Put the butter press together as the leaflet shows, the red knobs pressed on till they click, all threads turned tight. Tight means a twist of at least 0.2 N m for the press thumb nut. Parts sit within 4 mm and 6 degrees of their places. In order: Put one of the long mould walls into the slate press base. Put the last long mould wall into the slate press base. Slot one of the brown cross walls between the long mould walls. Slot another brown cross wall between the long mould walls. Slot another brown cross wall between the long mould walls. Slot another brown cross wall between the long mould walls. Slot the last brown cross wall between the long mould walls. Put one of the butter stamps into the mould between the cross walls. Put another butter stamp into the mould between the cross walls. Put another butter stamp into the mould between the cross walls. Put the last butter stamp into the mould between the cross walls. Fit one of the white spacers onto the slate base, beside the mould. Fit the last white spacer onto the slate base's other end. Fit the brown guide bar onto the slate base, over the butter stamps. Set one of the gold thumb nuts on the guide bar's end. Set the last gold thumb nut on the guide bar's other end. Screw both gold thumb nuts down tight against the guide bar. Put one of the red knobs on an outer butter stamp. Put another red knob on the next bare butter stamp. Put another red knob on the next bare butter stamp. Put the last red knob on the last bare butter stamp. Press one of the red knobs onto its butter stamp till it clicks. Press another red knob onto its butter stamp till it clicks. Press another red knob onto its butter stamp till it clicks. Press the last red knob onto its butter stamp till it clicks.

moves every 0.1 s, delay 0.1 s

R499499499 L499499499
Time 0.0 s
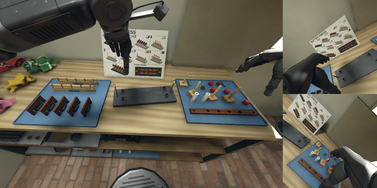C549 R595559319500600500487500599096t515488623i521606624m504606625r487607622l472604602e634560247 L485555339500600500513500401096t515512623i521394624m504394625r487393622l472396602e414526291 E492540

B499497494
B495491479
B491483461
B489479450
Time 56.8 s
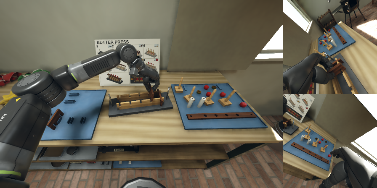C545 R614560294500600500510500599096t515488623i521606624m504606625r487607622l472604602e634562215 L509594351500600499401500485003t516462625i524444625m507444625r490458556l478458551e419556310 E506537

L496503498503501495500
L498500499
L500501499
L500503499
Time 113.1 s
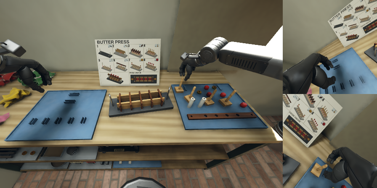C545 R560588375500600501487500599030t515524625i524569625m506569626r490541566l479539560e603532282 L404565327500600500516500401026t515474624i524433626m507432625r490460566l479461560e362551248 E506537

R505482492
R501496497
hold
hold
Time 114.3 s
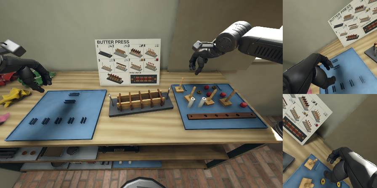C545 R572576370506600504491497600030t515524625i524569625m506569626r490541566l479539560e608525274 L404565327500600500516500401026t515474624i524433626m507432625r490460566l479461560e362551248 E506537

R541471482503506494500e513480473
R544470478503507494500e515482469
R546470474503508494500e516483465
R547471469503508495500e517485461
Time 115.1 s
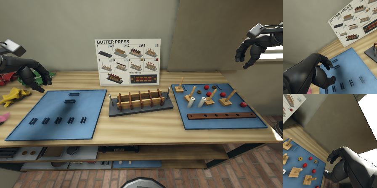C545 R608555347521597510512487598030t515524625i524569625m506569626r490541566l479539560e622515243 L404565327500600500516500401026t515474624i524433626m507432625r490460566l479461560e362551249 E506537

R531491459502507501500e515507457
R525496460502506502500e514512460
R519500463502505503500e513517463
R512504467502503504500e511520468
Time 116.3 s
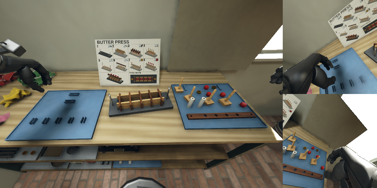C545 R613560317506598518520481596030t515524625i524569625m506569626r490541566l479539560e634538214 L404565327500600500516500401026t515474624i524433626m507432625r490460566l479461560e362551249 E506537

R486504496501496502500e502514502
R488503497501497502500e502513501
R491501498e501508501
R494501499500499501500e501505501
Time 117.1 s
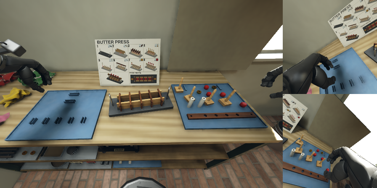C545 R606562315501598521515479597030t515524625i524569625m506569626r490541566l479539560e635545214 L404565327500600500516500401026t515474624i524433626m507432625r490460566l479461560e362551249 E506537

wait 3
R500500501
R499500501
hold
hold
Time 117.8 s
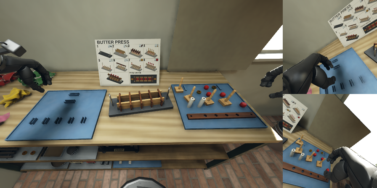C545 R606562315501598521515479597030t515524625i524569625m506569626r490541566l479539560e635544214 L404565327500600500516500401026t515474624i524433626m507432625r490460566l479461560e362551249 E506537

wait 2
R501500500
R503501501500500501500
R506502503499501502500e501504501
R509504504499501503500e501505500
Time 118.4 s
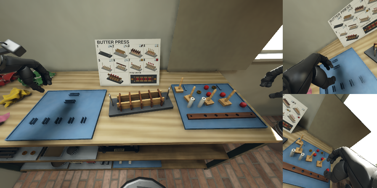C545 R606562315501598521515479597030t515524625i524569625m506569626r490541566l479539560e635546214 L404565327500600500516500401026t515474624i524433626m507432625r490460566l479461560e362551249 E506537

R512507505499501504500e501508500
R513509507499501505500e501513504
R514511509498501505500e501514506
R513513511498501505500e502515509
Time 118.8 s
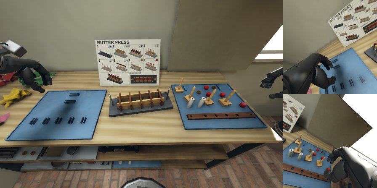C545 R611565318495598519518482597030t515524625i524569625m506569626r490541566l479539560e635550216 L404565327500600500516500401026t515474624i524433626m507432625r490460566l479461560e362551249 E506537

R512514513498500505500e501515511 Le500498498
R510516515498499505500e501514514
R508517518498498504500e500514517
R505517520497497503500e500512519
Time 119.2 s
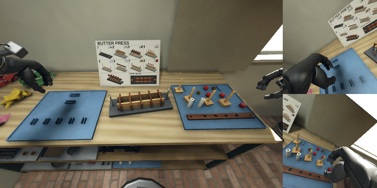C545 R615572324487598516518487597030t515524625i524569625m506569626r490541566l479539560e635557222 L404565327500600500516500401026t515474624i524433626m507432625r490460566l479461560e362552249 E506537

R502515521497496502500e498508524
R500514522497496501500e498506524
R499513523497496500500e497501525
R498512523496495499500e496500528
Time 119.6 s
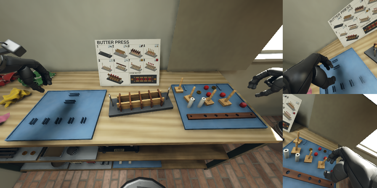C545 R616577331484598511514491599030t515524625i524569625m506569626r490541566l479539560e635559229 L404565327500600500516500401026t515474624i524433626m507432625r490460566l479461560e362552249 E506537

R497506523497495498500e496494524
R498505521497495496500e496490522
R500501519498496495500e495490523
R501499517498496494500e495488519
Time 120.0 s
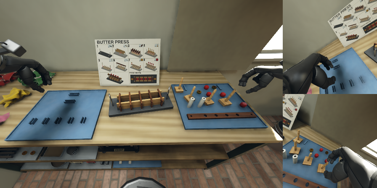C546 R616581341487599504506496600030t515524625i524569625m506569626r490541566l479539560e633556241 L404565327500600500516500401026t515474624i524433626m507432625r490460566l479461560e362551249 E506537

R502497515498497494500e495487516
R503495512498498494500e495488515
R503494510499498495500e496489511
R503494508499498495500e496489510
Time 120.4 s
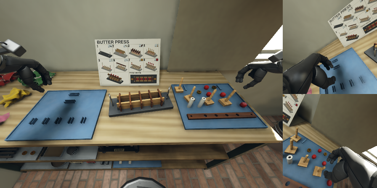C545 R617580347495600501502499600030t515524625i524569625m506569626r490541566l479539560e631551248 L404565327500600500516500401026t515474624i524433626m507432625r490460566l479461560e362552249 E506537

R503495505499499496500e497491507
R502495503500500497500e498494504
hold
hold
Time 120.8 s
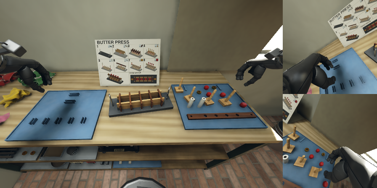C545 R618579349500600500500500600030t515524625i524569625m506569626r490541566l479539560e630548250 L404565327500600500516500401026t515474624i524433626m507432625r490460566l479461560e362552249 E506537

hold
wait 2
R500499498
hold
hold
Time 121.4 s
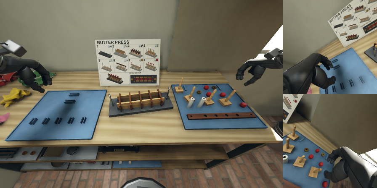C545 R618579349500600500500500600030t515524625i524569625m506569626r490541566l479539560e630548250 L404565327500600500516500401026t515474624i524433626m507432625r490460566l479461560e362552249 E506537

R500498499
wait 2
R500512499500499500500t500501500i500499501m500499500
R499524498i500499501
R499527498i500499500
R500519499
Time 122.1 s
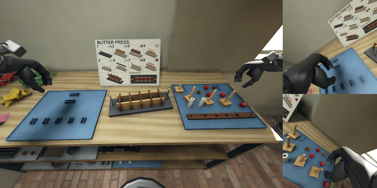C545 R618584349500600500499500600029t515525625i524569626m506569626r490541566l479539560e630550249 L404565327500600500516500401026t515474624i524433626m507432625r490460566l479461560e362552249 E506537

R500511499
R500504499
R500500499
hold
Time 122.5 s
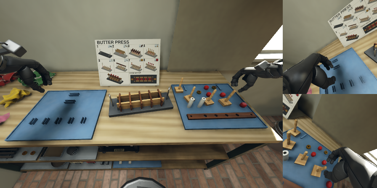C545 R618590349500600500499500600028t515525625i524568625m506569626r490541566l479539560e630552248 L404565327500600500516500401026t515474624i524433626m507432625r490460566l479461560e362552249 E506537

hold
R500499499
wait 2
R500509499
R500519499
R500525499
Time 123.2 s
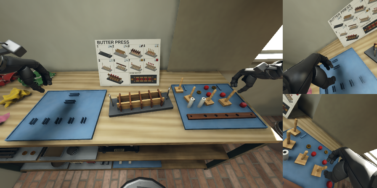C545 R618594349500600500499500600028t515525625i524568625m506569626r490541566l479539560e631553248 L404565327500600500516500401026t515474624i524433626m507432625r490460566l479461560e362552249 E506537

R500522500t500504500i500497500m500496500
R500518499t500506500i500495500m500494500
R500513499i500495500m500494500
R500507499t500505500i500495500m500494500
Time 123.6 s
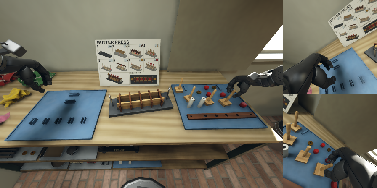C545 R618602349500600500499500600018t515530625i524564625m506563626r490541566l479539560e631555247 L404565327500600500516500401026t515474624i524433626m507432625r490460566l479461560e362552249 E506537

Rt500505500i500495500m500494500
Rt500505500i500495500m500494500
Rt500505500i500494500m500494500
Rt500505500i500494500m500494500
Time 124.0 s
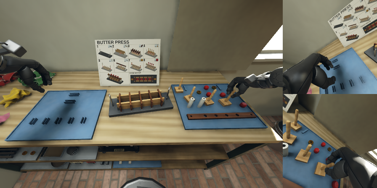C545 R618602349500600500499500600007t516535625i524558626m506556626r490541566l479539560e631556247 L404565327500600500516500401026t515474624i524433626m507432625r490460566l479461560e362552249 E506537

Rt499501499i500494499m500499499
Rt500504498i500498499m500498498
Rt500507498m500497498r500500498l500500498
Rr500500497
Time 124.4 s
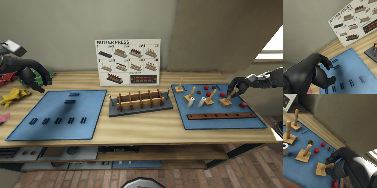C545 R618602349500600500499500600005t515535624i524555625m506555625r490541566l479539560e631556247 L404565327500600500516500401026t515474624i524433626m507432625r490460566l479461560e362552249 E506537

Ri499498499l500500497
Rr500500497
R500494499
R500484499t501505498r500501498l500501498e500493501
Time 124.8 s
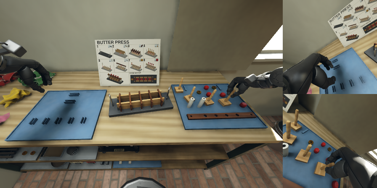C545 R618602349500600500499500600004t515537625i524556625m506555626r490541563l479539557e631556247 L404565327500600500516500401026t515474624i524433626m507432625r490460566l479461560e362552249 E506537

R498469500e499488503
R495455500
R488447501
R479447501
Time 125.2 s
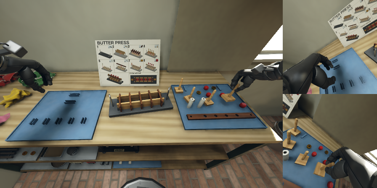C545 R617589349500600500499500600004t516536624i524556625m506555626r490541561l479540555e630552248 L404566328500600500516500401026t515474624i524433626m507432625r490460566l479461560e362552249 E506537

R468453503
R457462504
R450473505500501500500e489485521
R447482506500502500500e487487523
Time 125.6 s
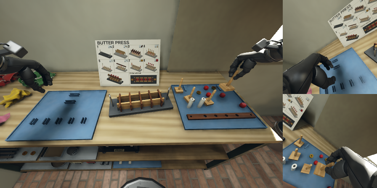C545 R600571351500600500500500600004t516536624i524556625m506555626r490541561l479540555e627545256 L404565327500600500516500401026t515474624i524433626m507432625r490460566l479461560e362552249 E506537

R445489506500502500500e485489525
R444493506500502500500e483491526
R443497504500502500500e482491525
R443498504500502501500e479491527
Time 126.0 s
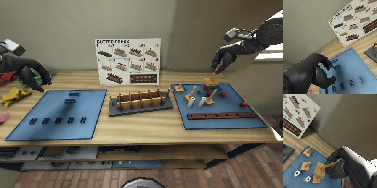C545 R577567354500600500503500600004t516536624i524556625m506555626r490541561l479540555e620540266 L404565327500600500516500401026t515474624i524433626m507432625r490460566l479461560e362551249 E506537

R443499502e477492527
R443499502500501500500e474493528
R443499500500501500500e472492527
R443500499500502501500e470491526
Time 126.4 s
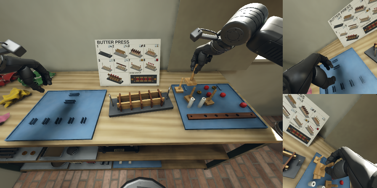C545 R553568355500600500505500600004t516536624i524556625m506555626r490541561l479540555e610537278 L404565327500600500516500401026t515474624i524433626m507432625r490460566l479461560e362551249 E506537

R444498497
R443498496501501500500
R444499495500501500500
R445499494500502501500e461492521
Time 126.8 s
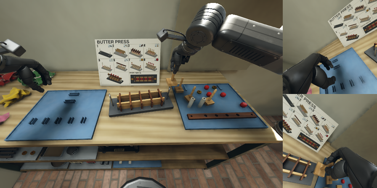C546 R533567354499600500507500600004t516536624i524556625m506555626r490541561l479540555e599534285 L404565327500600500516500401026t515474624i524433626m507432625r490460566l479461560e363551248 E506537

R445499492e457489519
R444499491501501500500
R444498490501502500500
R444500489
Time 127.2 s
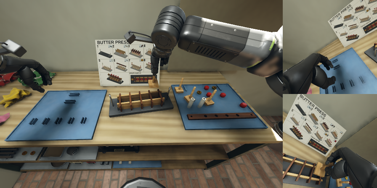C545 R510568352499600501509500600004t516536624i524556625m506555626r490541561l479540555e583531294 L404565327500600500516500401026t515474624i524433626m507432625r490460566l479461560e363552249 E506537

R445501490500502501500t499505499
R444504490500502501500e448498508
R448510490e451500505
R453519491e457505503
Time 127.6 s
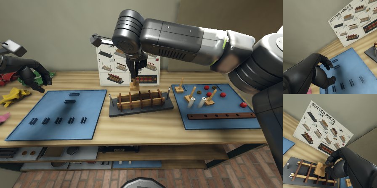C546 R484570347499600500512500599004t516536625i524556625m506555626r490541561l479540555e558530298 L405565327500600500516500401026t515474624i524433626m507432625r490460566l479461560e363551249 E506537

R468528493
R485535496
R498530498
R502517499
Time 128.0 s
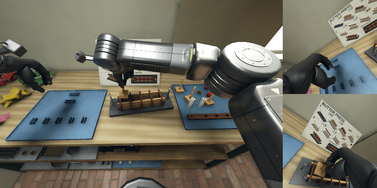C545 R475583346498600500512500599004t515536625i524556625m506555626r490541561l479540555e551536300 L405565327500600500516500401026t515474624i524433626m507432625r490460566l479461560e363552249 E506537

hold
hold
R500499499
hold
